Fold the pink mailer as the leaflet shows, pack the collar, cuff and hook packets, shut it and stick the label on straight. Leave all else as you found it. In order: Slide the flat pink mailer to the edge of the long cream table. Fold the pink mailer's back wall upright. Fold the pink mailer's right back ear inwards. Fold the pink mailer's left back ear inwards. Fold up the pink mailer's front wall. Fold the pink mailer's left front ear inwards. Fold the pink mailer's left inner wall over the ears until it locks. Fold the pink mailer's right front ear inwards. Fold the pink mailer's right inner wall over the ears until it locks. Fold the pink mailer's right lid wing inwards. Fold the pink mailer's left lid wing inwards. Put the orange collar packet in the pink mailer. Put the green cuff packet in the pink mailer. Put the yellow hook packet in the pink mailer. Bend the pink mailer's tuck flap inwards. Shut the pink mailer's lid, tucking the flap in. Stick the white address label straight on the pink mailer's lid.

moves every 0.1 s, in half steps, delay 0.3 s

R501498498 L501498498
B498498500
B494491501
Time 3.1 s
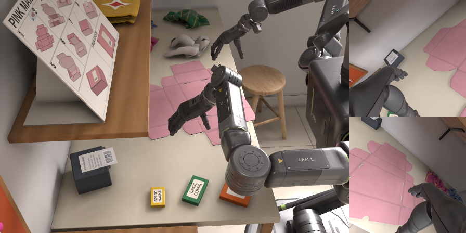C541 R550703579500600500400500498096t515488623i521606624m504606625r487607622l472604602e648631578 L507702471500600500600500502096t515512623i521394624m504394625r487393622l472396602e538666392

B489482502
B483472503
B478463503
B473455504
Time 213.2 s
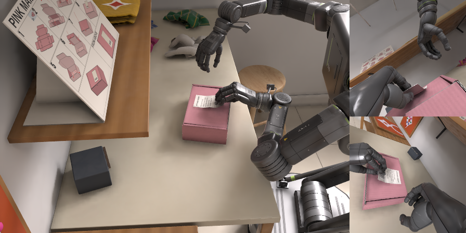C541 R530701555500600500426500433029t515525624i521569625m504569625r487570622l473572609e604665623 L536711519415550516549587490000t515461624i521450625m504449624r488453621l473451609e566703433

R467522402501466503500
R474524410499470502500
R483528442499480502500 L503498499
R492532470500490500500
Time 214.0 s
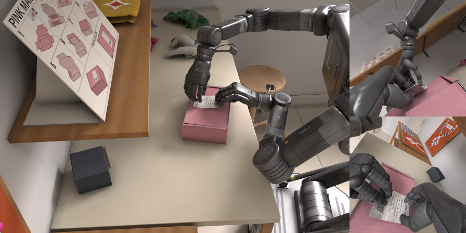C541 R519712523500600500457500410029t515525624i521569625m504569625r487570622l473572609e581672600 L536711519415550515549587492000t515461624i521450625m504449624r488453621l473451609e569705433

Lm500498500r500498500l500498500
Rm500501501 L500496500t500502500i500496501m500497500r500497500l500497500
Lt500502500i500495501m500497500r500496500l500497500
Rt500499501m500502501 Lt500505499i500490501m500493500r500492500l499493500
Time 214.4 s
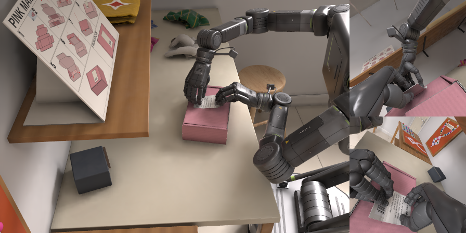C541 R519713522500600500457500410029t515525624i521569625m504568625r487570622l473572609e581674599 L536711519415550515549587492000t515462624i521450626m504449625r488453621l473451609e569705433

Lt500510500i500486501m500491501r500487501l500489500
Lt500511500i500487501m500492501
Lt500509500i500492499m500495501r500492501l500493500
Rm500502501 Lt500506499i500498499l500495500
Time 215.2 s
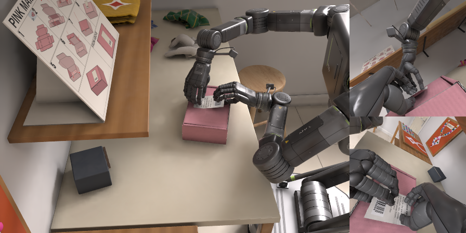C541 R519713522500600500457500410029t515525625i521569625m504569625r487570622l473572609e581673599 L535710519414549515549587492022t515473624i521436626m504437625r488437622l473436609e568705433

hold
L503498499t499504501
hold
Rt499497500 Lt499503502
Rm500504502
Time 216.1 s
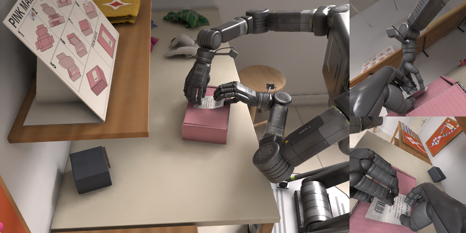C541 R519713522500600500457500410030t515524624i521569625m504569625r487570622l473572609e581674599 L536710519415550515549587491022t515474625i521436625m504437625r488436622l473434609e568705433

Lt500503500
Rt500500501
L504498498t499502500
L511498497
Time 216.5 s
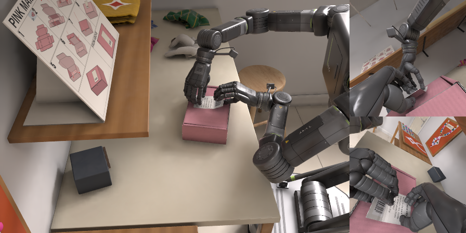C541 R519713522500600500457500410031t515523624i521569625m504569625r487570622l473572609e581674599 L536710519415550515549587491022t515474625i521436625m504437625r488436622l473434609e568705433

Rm500504502 L521498496t499501500e515518497
Rt500500499 L535496492e529532494
L543494486t500504500i500496500m500496500r500496500l500496500e537538489
R504496500e500492504 L533490468t500506500i500494500m500494500r500494500l500494500
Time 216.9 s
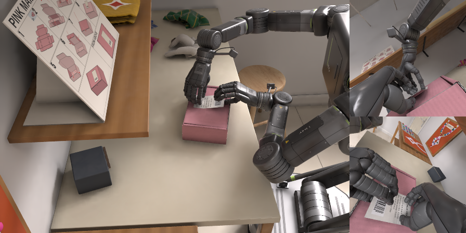C541 R519713522500600500457500410030t515524625i521569625m504569625r487570622l473572609e581674599 L536710519415550515549587491023t515474625i521436626m504437625r488436622l473434609e569705433

R512488500e500488507 L513484450t501503500i500495500
R526482495m499504501e506488513 L488478426
R540482491m500499499 L473472412t500499500
R545494490m500497498 L465468405t500497500
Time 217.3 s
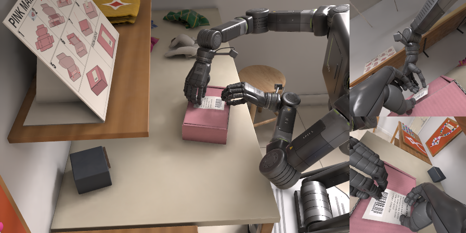C541 R519713522500600500457500410030t515524624i521569625m504570626r487570622l473572609e581673600 L543709516415550515549587491028t515476625i521433625m504433625r488433622l473431609e574711430

R539510493 L465468405e511444393
R524518495 L465470405e517436396
R510518499m500499500 L465470410e522432402
R504512500 L472476426e527444423
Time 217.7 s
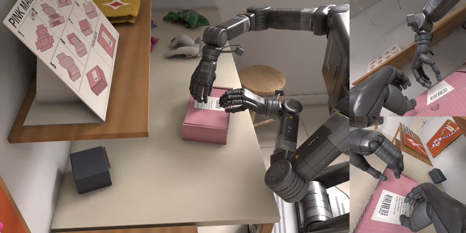C541 R525711521500600500456500410031t515524624i521569625m504571626r487570622l473572609e583672603 L539705500415550515549587491032t515477625i521431626m504431626r488430622l473428609e575704413

R504504500 L482482448e522460446
R506496501 L492490474e513480473
R512486500t501505499i500498500m500499500 Le504492493
R527480497t501508499i500496500
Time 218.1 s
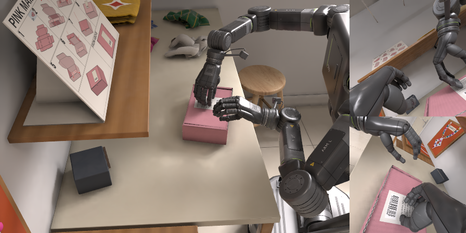C541 R528714520500600500456500410030t515524624i521569625m504569625r487570622l473572609e584673604 L532699482415550515549587491030t515476625i521431626m504431626r488430622l473428609e579692394

R541482494t500500501i500501500m500501500
R543496493i500502500m500501500
R538508494
R524518495t500498500
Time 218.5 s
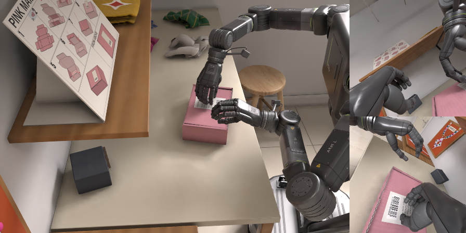C541 R530712520500600500456500410025t515528623i521567625m504568625r487570622l473572609e585672604 L531698479415550515549587491030t515476625i521431626m504431626r488430622l473428609e581689390

R511520497
R503512499
R503502502
R503482502
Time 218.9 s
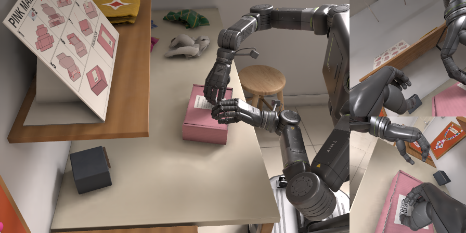C541 R537713519500600500456500410029t515525625i521569625m504569625r487570622l473572609e587674607 L531698479415550515549587491030t515476625i521431626m504431626r488430622l473428609e581689390

R502460508500502500500m500500501
R502444532496508502500
R506448561495518504500
R510460587494524506500e559478565
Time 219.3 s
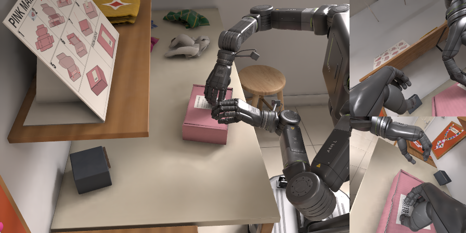C541 R538713519500600500456500410030t515524624i521569625m504569625r487570622l473572609e587674607 L531698479415550515549587491030t515476625i521431626m504431626r488430622l473428609e581689391

R508466597493528505500e574478571
R508470602493530505500
R508470602493530505500
R509472600493528505500
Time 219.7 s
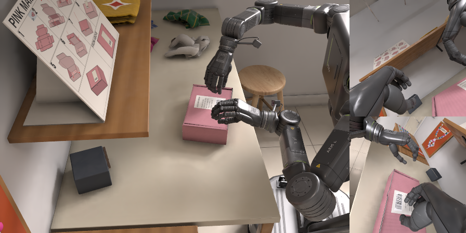C541 R538704529497600498447497415030t515524624i521569625m504569626r487570622l473572609e594669615 L531698479415550515549587491030t515476625i521431626m504431626r488430622l473428609e581689390

R506472596493528505500
R507478576495524504500
R506484552498516503500
R503490527499508502500
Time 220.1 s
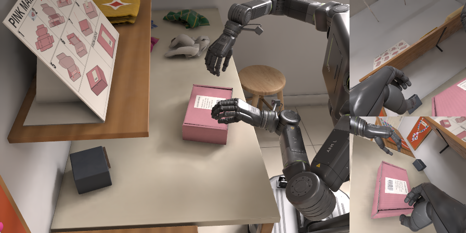C541 R539698549493599493432490428030t515524624i521569625m504569626r487570622l473572609e610666627 L531698479415550515549587491030t515476625i521431626m504431626r488430622l473428609e581689390

R499496509
hold
hold
hold
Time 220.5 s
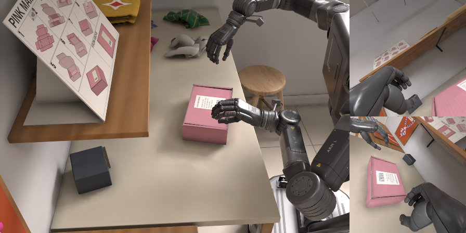C541 R540695561489599491423486437030t515524624i521569625m504569626r487570622l473572609e620664632 L531698479415550515549587491030t515476625i521431626m504431626r488430622l473428609e581689390

hold
hold
L500500500
hold
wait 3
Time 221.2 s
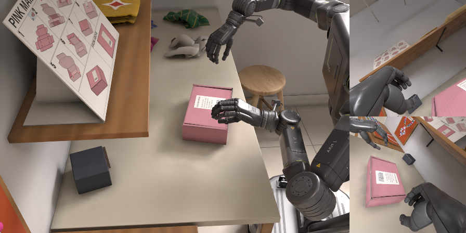C541 R540695561490599491423486437030t515524624i521569625m504569626r487570622l473572609e620664632 L531698479415550515549587491030t515476625i521431626m504431626r488430622l473428609e580689391

hold
hold
hold
hold
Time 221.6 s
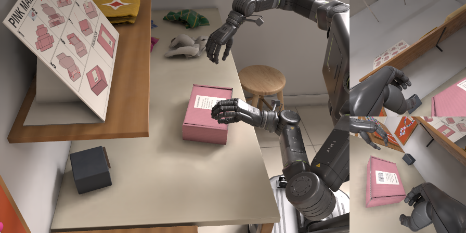C541 R540695561490599491423486437030t515524624i521569625m504569626r487570622l473572609e620664632 L531698479415550515549587491030t515476625i521431626m504431626r488430622l473428609e580689391

hold
hold
hold
hold
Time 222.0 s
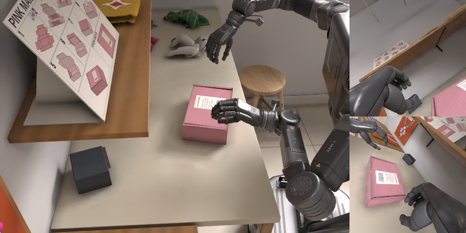C541 R540695561490599491423486437030t515524624i521569625m504569626r487570622l473572609e620664632 L531698479415550515549587491030t515476625i521431626m504431626r488430622l473428609e580689391

done
